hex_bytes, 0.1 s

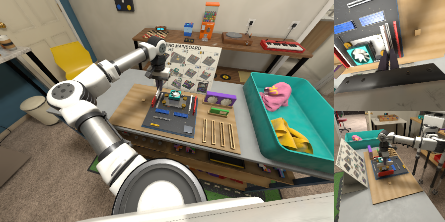R -41 413 507, 0 100 -1, -97 1 25, 6. Base. Camera 1368, 0 77 63, 100 0 0

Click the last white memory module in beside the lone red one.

7F78048B8800800800FFF800800800
